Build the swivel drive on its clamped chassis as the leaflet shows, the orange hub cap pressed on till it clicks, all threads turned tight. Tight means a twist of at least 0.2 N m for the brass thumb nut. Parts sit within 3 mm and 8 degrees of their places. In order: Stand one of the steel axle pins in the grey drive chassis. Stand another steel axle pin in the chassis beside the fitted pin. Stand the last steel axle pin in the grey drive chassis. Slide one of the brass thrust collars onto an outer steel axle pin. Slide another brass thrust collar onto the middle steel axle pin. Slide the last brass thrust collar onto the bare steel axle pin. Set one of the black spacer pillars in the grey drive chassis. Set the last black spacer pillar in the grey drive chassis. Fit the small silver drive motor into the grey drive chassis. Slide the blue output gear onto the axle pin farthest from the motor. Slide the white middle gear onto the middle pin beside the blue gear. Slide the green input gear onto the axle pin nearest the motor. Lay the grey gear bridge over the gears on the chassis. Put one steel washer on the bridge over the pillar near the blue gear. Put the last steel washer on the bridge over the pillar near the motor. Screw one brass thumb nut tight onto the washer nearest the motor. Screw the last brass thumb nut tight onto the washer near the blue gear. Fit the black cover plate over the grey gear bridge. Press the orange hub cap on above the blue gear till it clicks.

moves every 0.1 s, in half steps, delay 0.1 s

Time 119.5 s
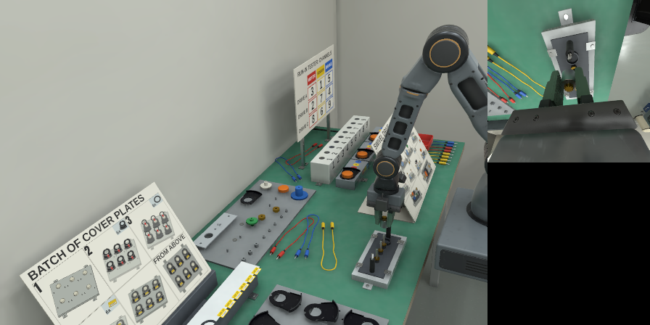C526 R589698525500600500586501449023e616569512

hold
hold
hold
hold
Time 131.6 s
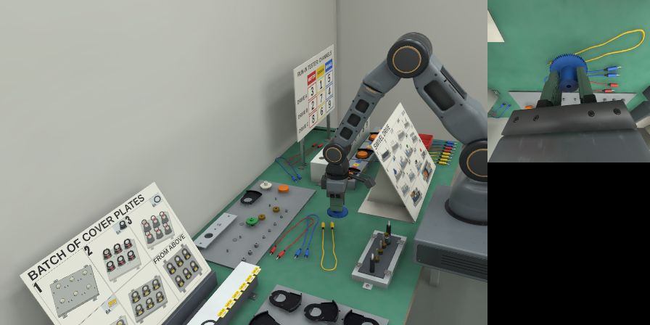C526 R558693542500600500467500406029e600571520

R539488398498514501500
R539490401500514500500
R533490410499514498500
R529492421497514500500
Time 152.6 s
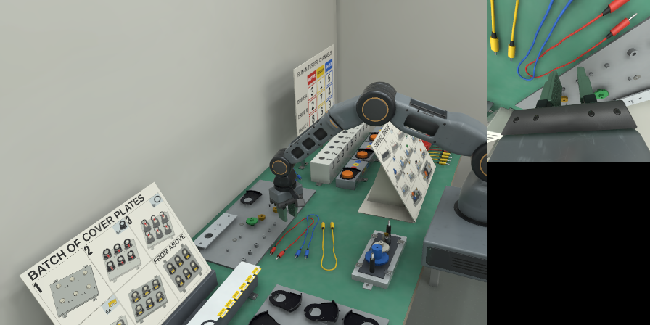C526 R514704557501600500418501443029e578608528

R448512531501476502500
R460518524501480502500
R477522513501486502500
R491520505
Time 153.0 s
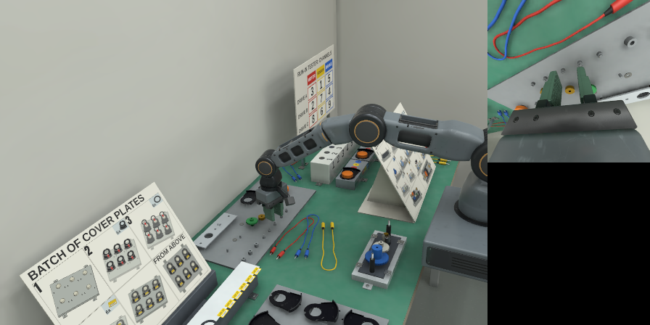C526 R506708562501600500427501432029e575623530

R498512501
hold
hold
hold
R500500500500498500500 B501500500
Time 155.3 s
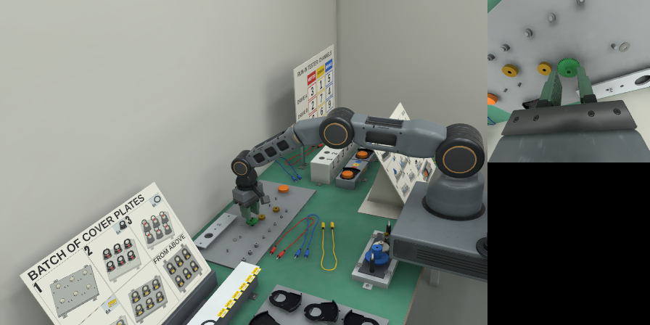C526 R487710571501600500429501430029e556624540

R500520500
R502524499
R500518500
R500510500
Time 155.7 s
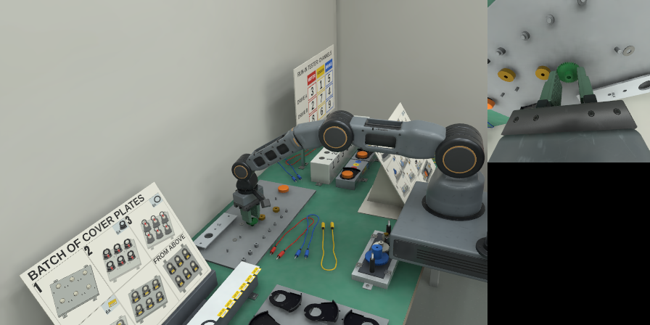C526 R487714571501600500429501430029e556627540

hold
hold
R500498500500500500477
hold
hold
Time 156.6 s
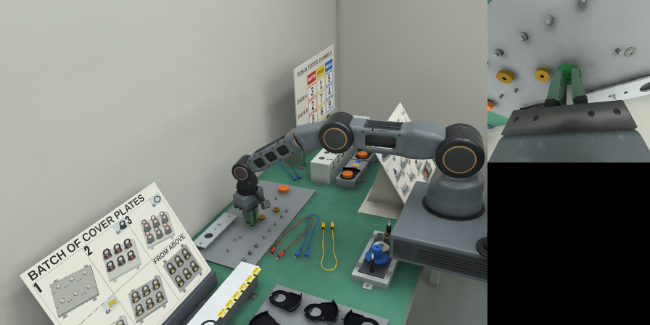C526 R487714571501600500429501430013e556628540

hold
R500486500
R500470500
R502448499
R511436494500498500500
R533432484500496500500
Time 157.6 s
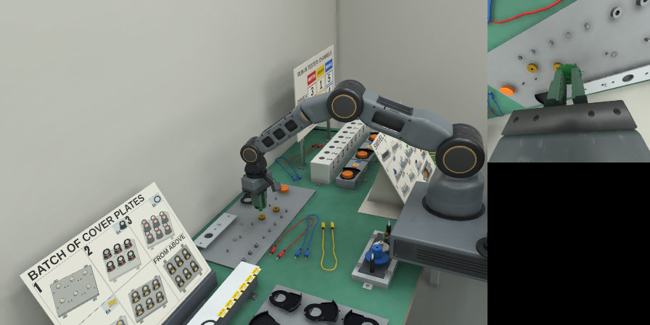C526 R500696564500600500433500426013e565596536

R596492454500492497500
R596494454499492498500
R594494455499494498500
R596492454499494498500
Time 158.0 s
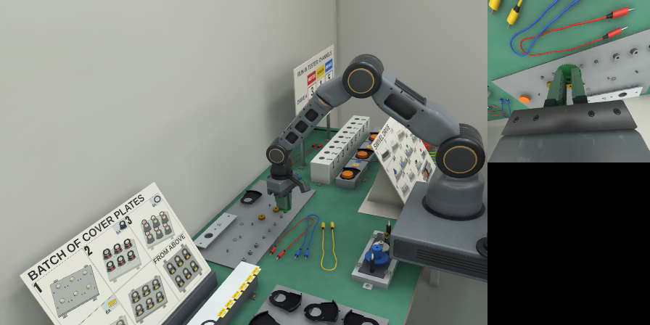C526 R520694554500600501438501422013e575582531

R596492454499492498500
R597492455500492500500
R594494455500492500500
R590494456499492498500
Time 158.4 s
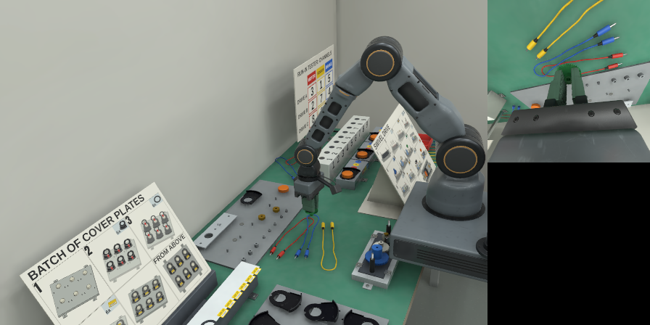C526 R540692544500600501442501419013e586571526

R587494458500492497500
R577494463500492497500
R567496468500494500500
R553504474500494500500
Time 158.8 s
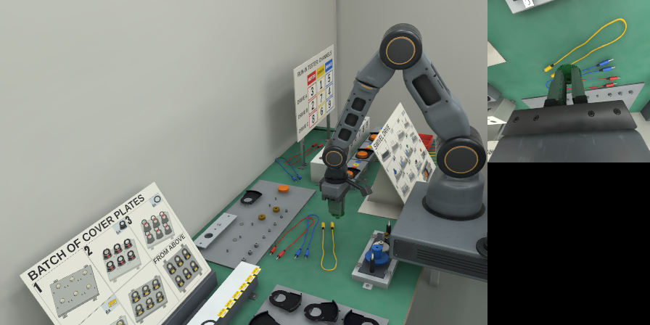C526 R557691535501600501447501415013e594565521

R539512482499494498500
R521516491
R508518497
R502512499
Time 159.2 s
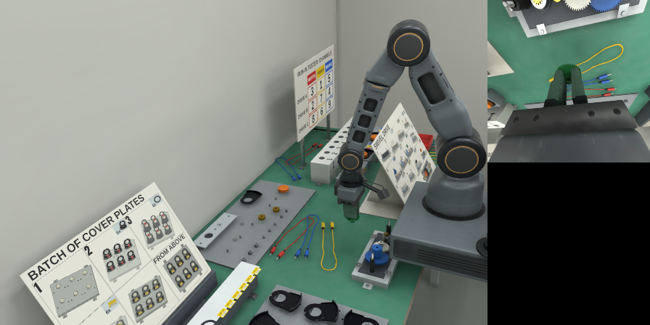C526 R564694532501600500449501414013e594566521

hold
hold
hold
B496500500
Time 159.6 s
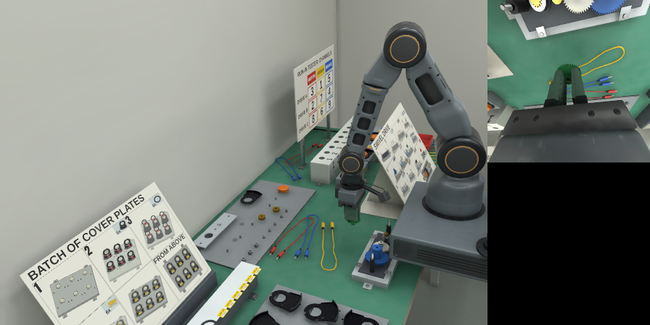C526 R564695532501600500449501414013e593566521

B483500500
B467500500
R505498496501500502500 B456500500
B454500500
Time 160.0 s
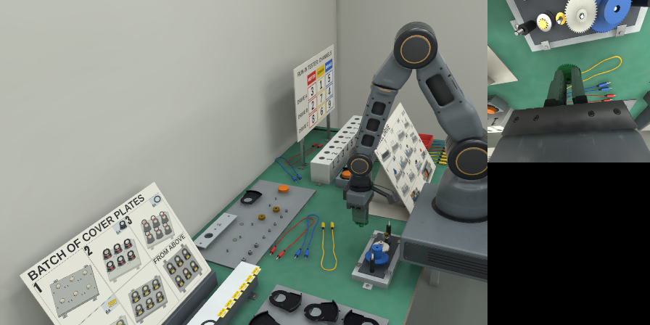C526 R575695525501600501449501414013e603566515

B459500500
B474500500
hold
R495502504
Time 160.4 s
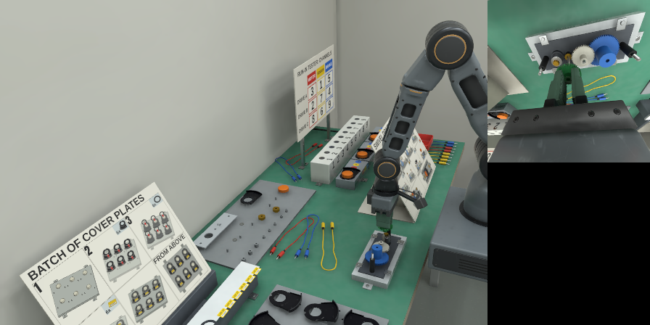C526 R585695519501600501449501414013e614566509

hold
hold
hold
hold
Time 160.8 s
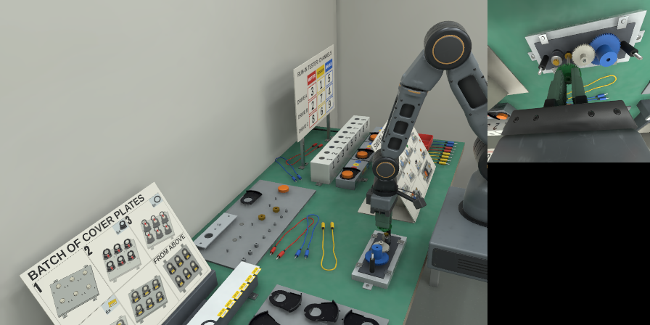C526 R584695519501600501449501414013e613566509

hold
hold
hold
hold
hold
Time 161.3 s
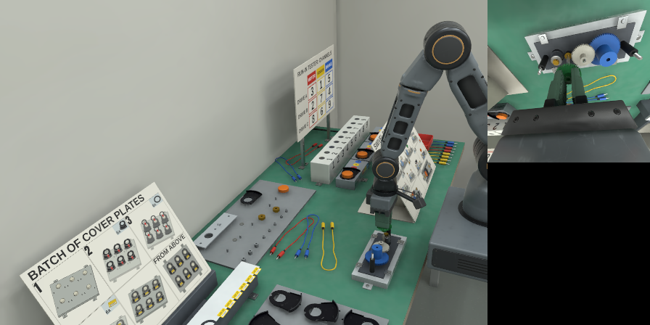C526 R584695519501600501450501414013e613566509

R500510500
R501520502
R501520502
R500516500
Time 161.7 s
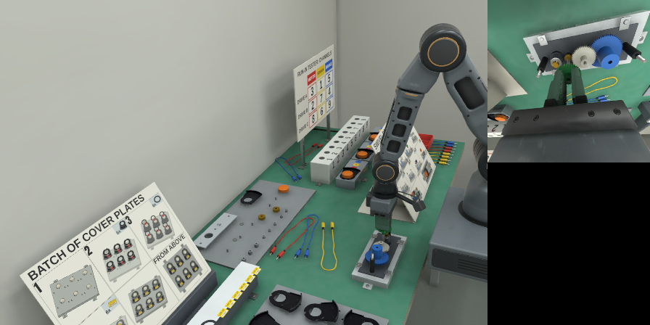C526 R584698520501600501450501414013e610568510

R500518500
R500524500
R500528500
R500530500
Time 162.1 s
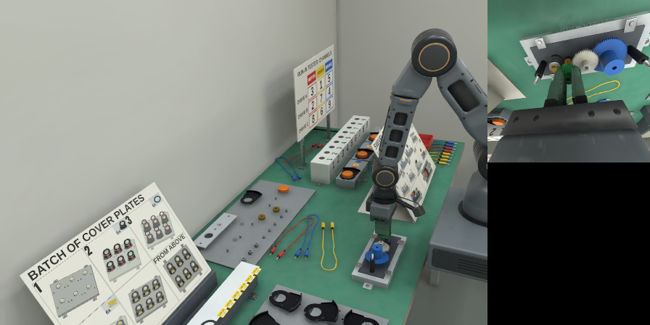C526 R584703520501600501449501414013e605571512

R500526500
R500518500
R500508500
hold
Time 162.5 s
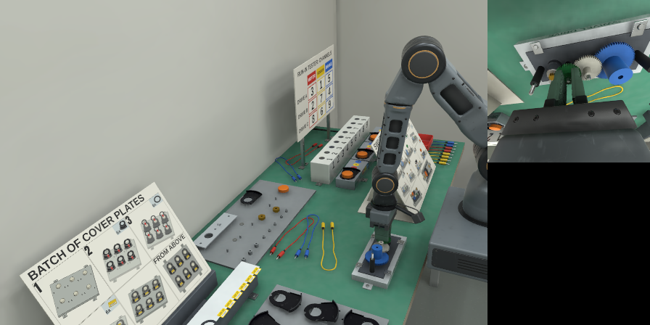C526 R584707520501600501449501414013e601574513

hold
R500502500500500500510
R500502500500500500508
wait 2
R500500500
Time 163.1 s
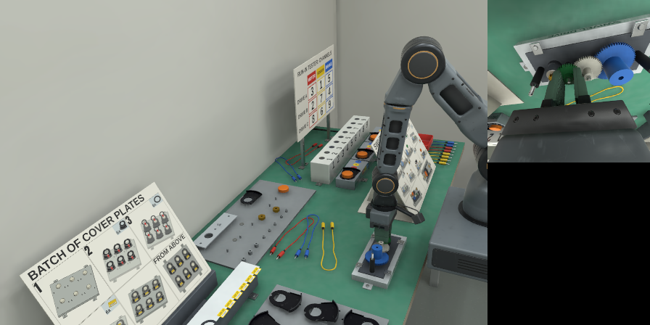C526 R584707520501600501449501414021e601574513

hold
hold
hold
R500484500
R496468501500504500540
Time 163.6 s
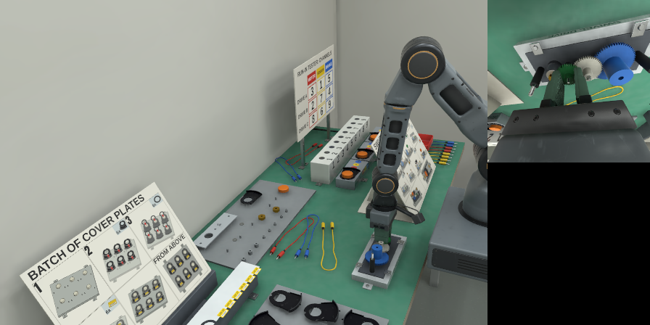C526 R584706520501600501449501414021e602573513

R482458503500516500540
R466458506500528500540
R452472509500536500540
R443490511500538500540
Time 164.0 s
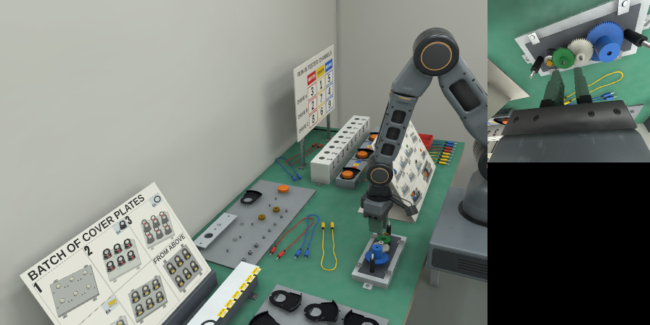C526 R578698521501600501435501424030e608569510

R434502513499538498540
R428506515500538500532
R424508516500538500500
R418508515500538500500
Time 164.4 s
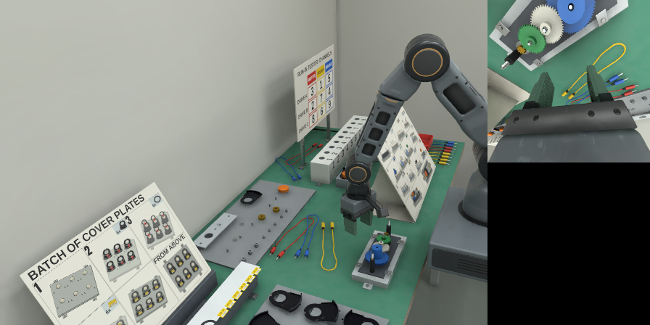C526 R563699524501600500416501445066e601574512

R412508517500538500500
R412508517501538502500
R411508518500538503500
R409508517498538501500
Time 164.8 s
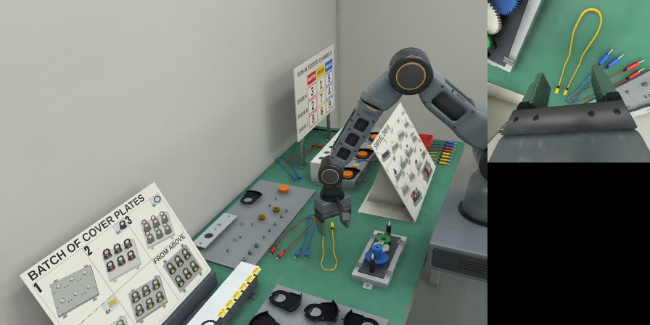C526 R545700528501600500404501471071e592583513

R408508518500538500500
R411510518501538502500
R412508517501538502500
R415508518500538503500
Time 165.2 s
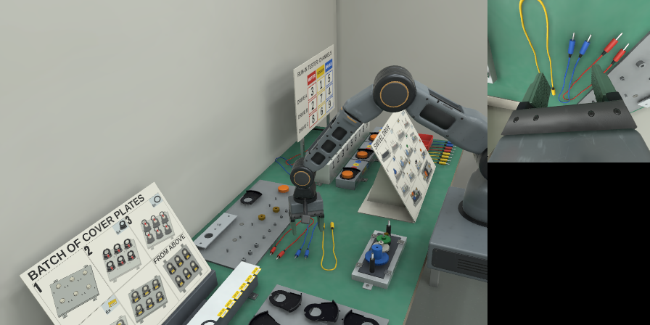C526 R525702532501600500400501500071e584594515

R418508515500538503500
R425508515500538500500
R431506513500538500500
R439506512501538502500
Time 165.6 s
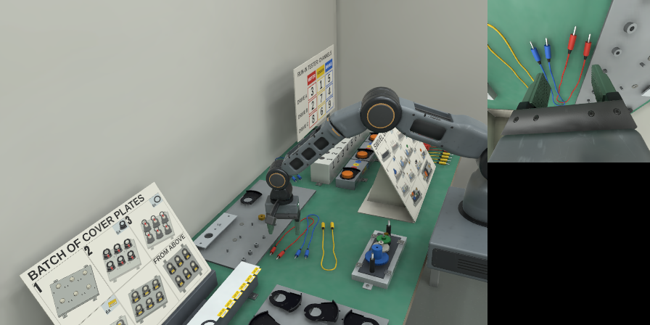C526 R509704536502600500404502528071e577608517

R446508512500536503500
R455514510500534503500
R472520506501522502500
R488522501500510500500
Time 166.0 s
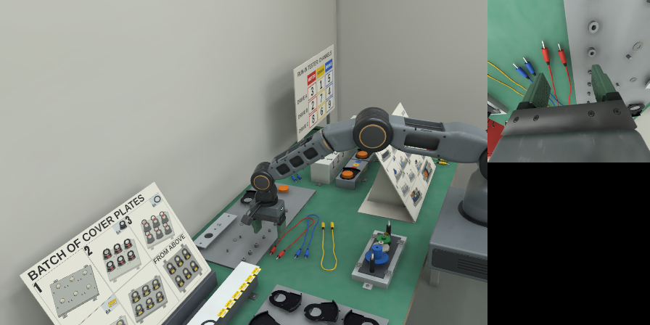C526 R500707538501600500413501549071e574620517

R497514500500504500500
hold
hold
hold
B503500500
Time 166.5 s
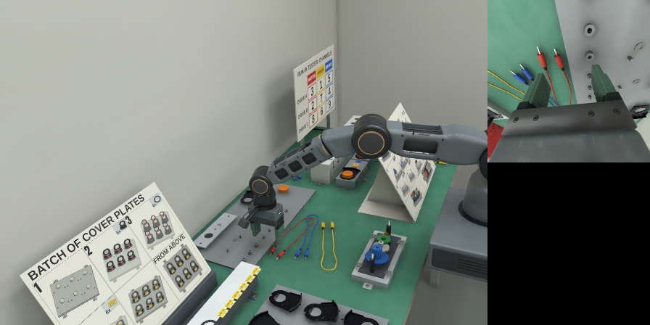C526 R500709538501600500414501551071e573623517

B513500500
B528500500
B542500500
B552500500
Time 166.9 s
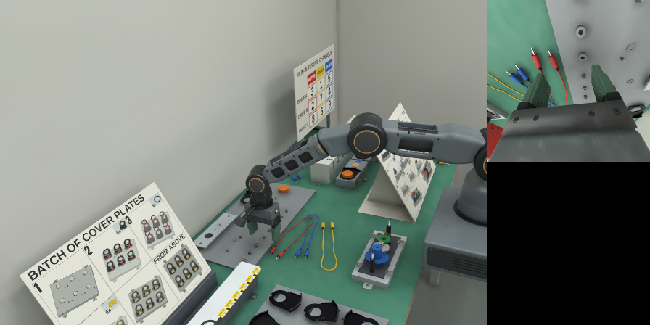C526 R493708542500600500414500551071e564622523

B558500500
B562500500
B560500499
B555500499
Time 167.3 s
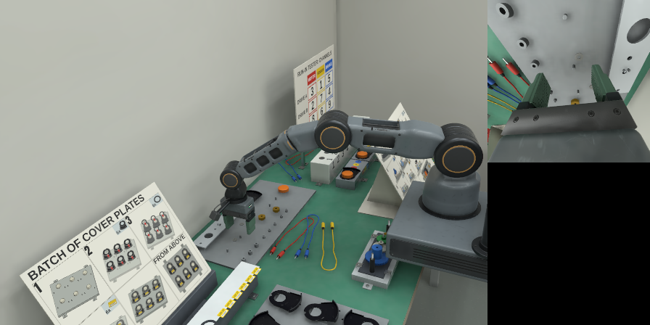C526 R472709555501600500414501551071e543622536

B546500500
B535500500
B521500500
R502498499
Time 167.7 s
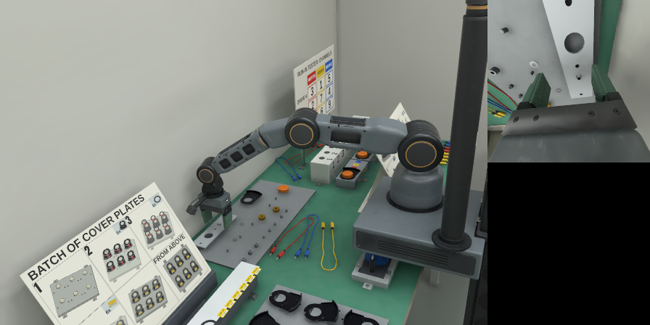C526 R456709564501600500414501551071e529623544

hold
hold
hold
hold
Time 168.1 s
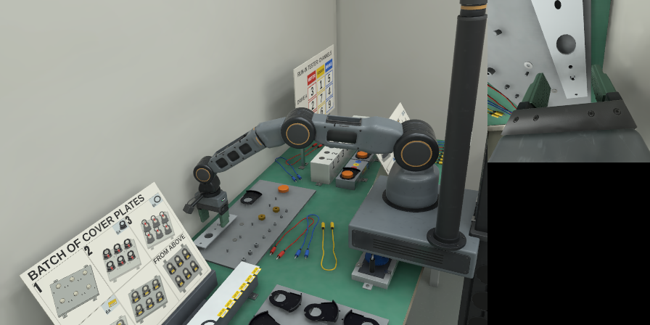C526 R456709564501600500414501551071e529623544

hold
hold
hold
hold
R498512501
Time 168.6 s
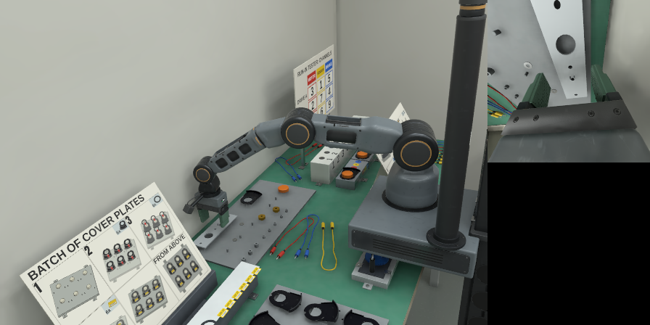C526 R456709564501600500414501551071e529623544

R496526501
R496534501
R496532501
R498528501
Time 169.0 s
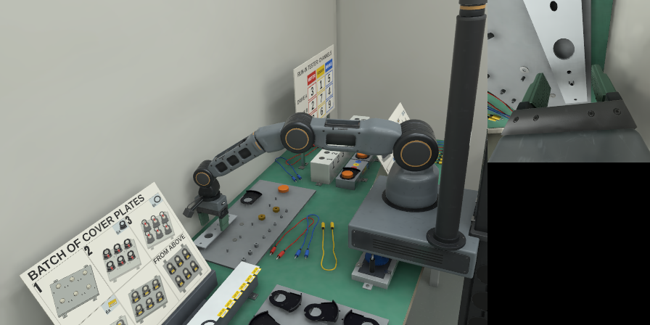C526 R455714565501600500414501551071e528629544

R500522500
R500510500
hold
hold
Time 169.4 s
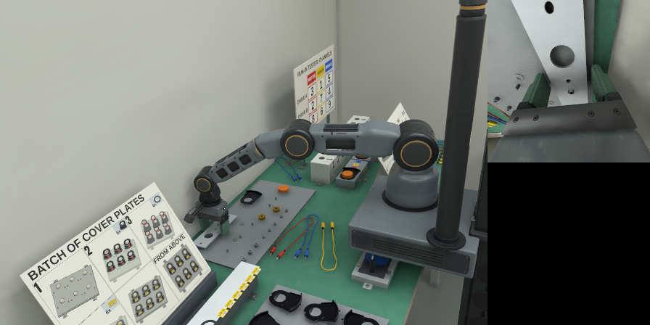C526 R455718565501600500414501551071e528632544

R500500500500500500473
hold
hold
hold
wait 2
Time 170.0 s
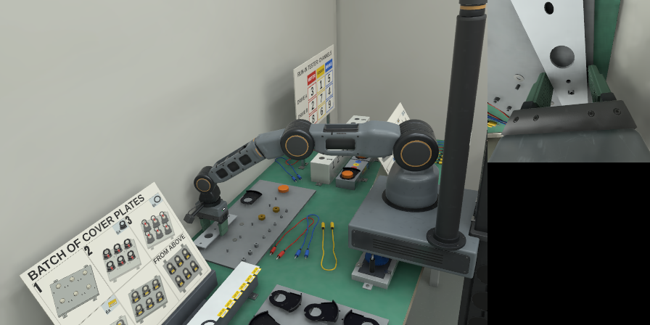C526 R455718565501600500414501551056e528632544

hold
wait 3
R502486499
R506470498
R522454493
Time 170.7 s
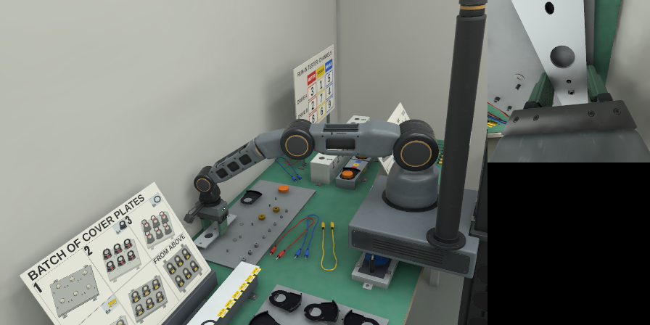C526 R455716565501600500414501551056e529628544

R543450487
R571458478
R595470472
R605478469
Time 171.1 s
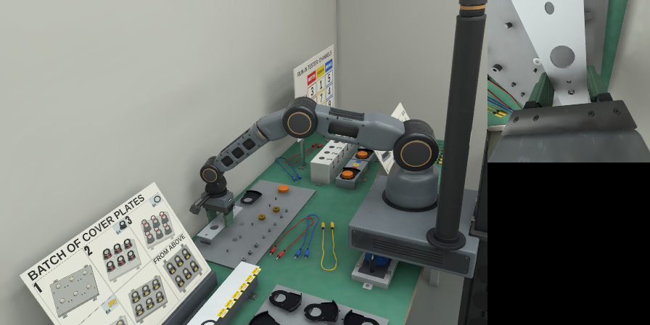C526 R466707561500600500414500551056e534605542

R608480469
R607480468
R607480468
R607480468
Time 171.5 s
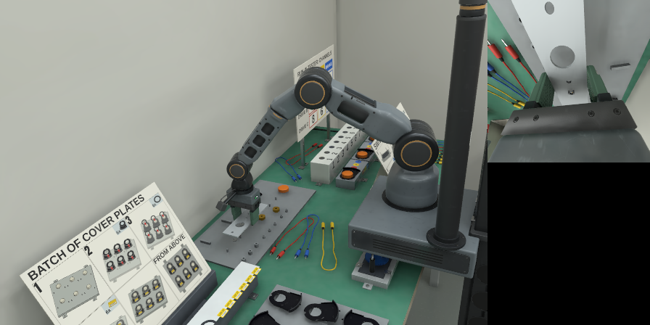C526 R488702554500600500414500551056e544587539

R605480469
R605480469
R605480469
R602482469
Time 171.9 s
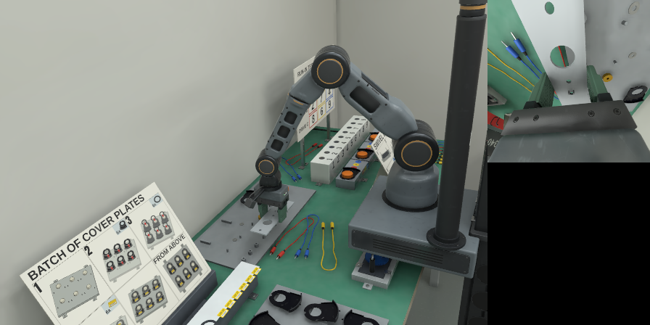C526 R511698547500600500414500551056e556575535

R596482471
R589484474
R577486478
R562494482
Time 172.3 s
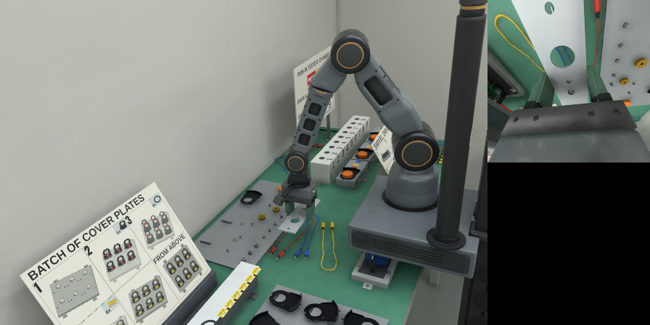C526 R531694540500600500414500551056e566567532

R547504486
R527514492
R510518497
R502514499
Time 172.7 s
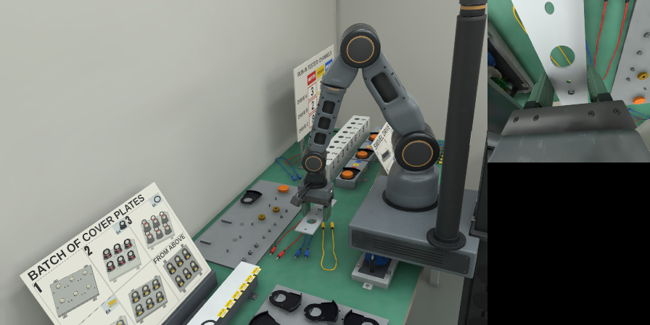C526 R539696538500600500414501551056e567567532

hold
hold
hold
hold
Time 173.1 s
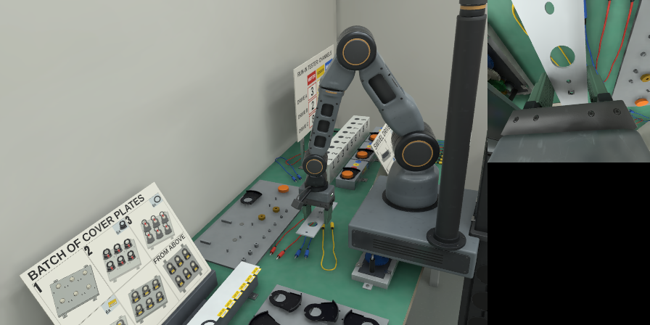C526 R539697538501600500414501551056e566567532

B499500500
B492500500
B480500500
B465500501
B452500501
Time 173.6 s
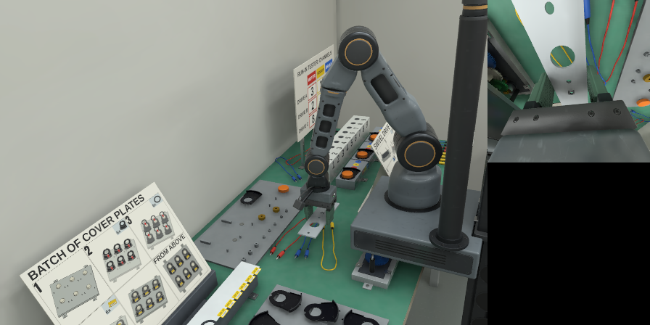C526 R543697535501600499414501551056e573567528

B444500501
B440500501
B440500502
B444500502
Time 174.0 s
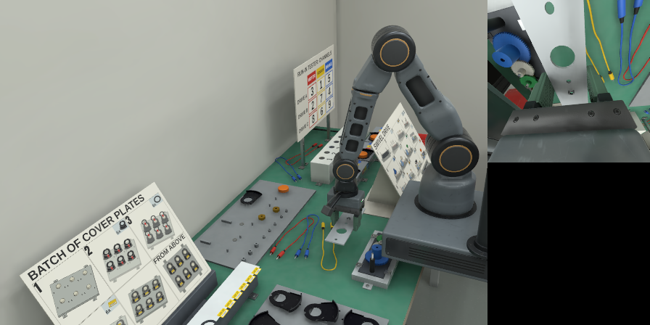C526 R564697522501600500414501551056e594567515

B453500501
B465500501
B479500500
hold
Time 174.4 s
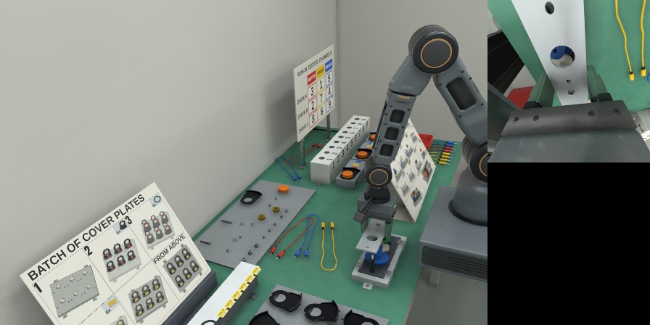C526 R580697512500600500413501550056e607567507

hold
hold
hold
hold
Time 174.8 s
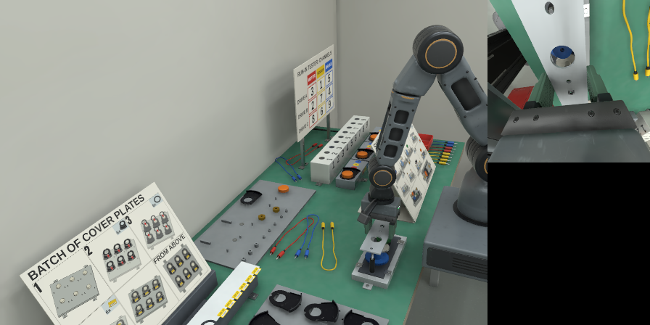C526 R580697512501600500414501550056e607567507

hold
hold
hold
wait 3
R503510500
